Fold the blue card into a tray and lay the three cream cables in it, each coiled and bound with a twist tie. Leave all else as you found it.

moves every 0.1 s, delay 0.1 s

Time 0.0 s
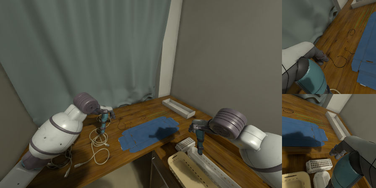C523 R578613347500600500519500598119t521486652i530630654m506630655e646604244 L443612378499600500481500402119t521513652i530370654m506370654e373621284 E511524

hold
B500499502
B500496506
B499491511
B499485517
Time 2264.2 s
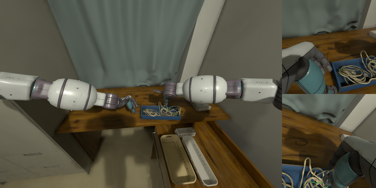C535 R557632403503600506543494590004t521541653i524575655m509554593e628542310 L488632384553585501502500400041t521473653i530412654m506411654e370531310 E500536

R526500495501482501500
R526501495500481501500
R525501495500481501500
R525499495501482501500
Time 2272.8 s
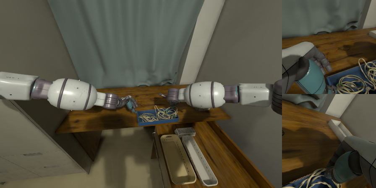C535 R572646404504600505567494574000t523555653i523577655m509556578e628546310 L488632384553585501502500400041t521473653i530412654m506411654e371531310 E500536

R499505501
R499508501
R499510501
R499514501
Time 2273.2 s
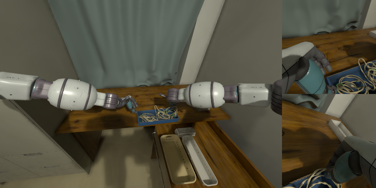C535 R571647405504600505567494574000t523555653i523577655m509556578e628546310 L488632385553585501502500400041t521473653i530412654m506411654e370531310 E500536

R499517501
R499519501
R500522501
R501525501497499501500
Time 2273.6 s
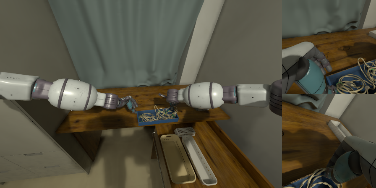C535 R572647406504600506567492574000t524555653i523577655m509556578e628547312 L488632385553585501502500400041t521473653i530412654m506411654e371532311 E500536

R502527501
R504529501
R505530501
R507531501
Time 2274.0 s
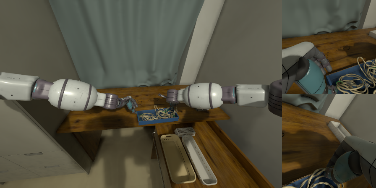C535 R572647407505600507567491574000t524555652i523577655m509556578e628548313 L488632385553585501502500400041t521473653i530412654m506411654e371532312 E500536

R507531500
hold
hold
hold
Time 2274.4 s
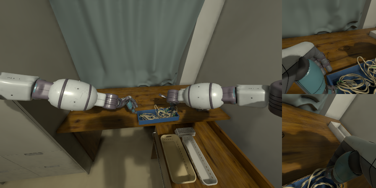C535 R573648408505600508566491574000t524555652i523577655m509556578e628548313 L488632385553585501502500400041t521473653i530412654m506411654e371532312 E500536

R506531499494500502500
R506531499493500503500
R506531499492500503500
R507531498492501503500
